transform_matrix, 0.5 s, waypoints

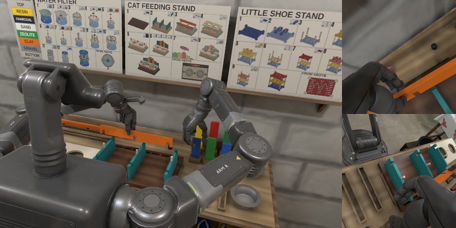R 531 -248 960, 14 -25 -96, -48 83 -29, 28, tips 15 25 125, 24 68 125, 6 68 126, -10 40 66, -21 39 59. L 556 54 933, -18 -5 -98, -98 -1 18, 5, tips 15 -36 124, 23 -55 126, 6 -56 125, -10 -43 56, -22 -42 50. Base. Camera -284 -342 1510, 86 22 -47, 26 -96 3
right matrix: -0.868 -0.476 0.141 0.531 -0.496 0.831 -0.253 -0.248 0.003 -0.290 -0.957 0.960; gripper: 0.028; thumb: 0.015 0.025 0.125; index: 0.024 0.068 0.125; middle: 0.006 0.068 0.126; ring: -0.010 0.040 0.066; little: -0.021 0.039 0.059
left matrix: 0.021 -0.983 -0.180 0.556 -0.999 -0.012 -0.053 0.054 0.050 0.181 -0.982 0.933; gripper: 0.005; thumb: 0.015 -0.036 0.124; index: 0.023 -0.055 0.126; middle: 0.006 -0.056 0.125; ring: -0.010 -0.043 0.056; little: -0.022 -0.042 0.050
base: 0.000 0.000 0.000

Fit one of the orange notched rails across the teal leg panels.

right matrix: -0.868 -0.475 0.141 0.531 -0.496 0.831 -0.254 -0.248 0.003 -0.290 -0.957 0.960; little: -0.022 0.040 0.059
left matrix: 0.021 -0.980 -0.198 0.546 -0.998 -0.009 -0.064 0.018 0.061 0.199 -0.978 0.920; gripper: 0.000; thumb: 0.017 -0.051 0.119; index: 0.022 -0.046 0.123; middle: 0.006 -0.050 0.122; little: -0.022 -0.042 0.051
